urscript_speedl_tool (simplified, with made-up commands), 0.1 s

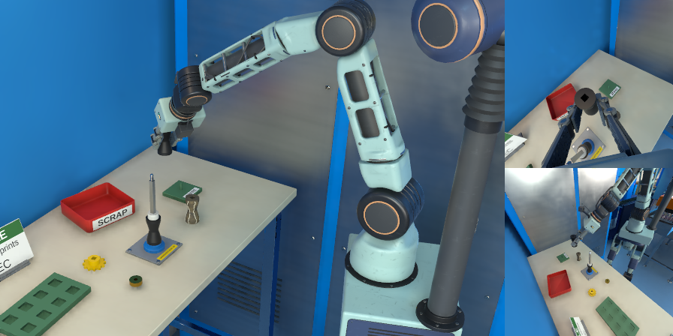R -180 772 1498, -30 76 58, 90 1 44, 31. Base. Camera 1865, 2 49 87, 100 -4 0

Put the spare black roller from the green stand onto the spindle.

speedl(in_tool([-0.051, -0.123, -0.202, 0.00, 0.00, 0.00]), a=5)
rq_move(216)
set_base([0.000, 0.000, 0.00])
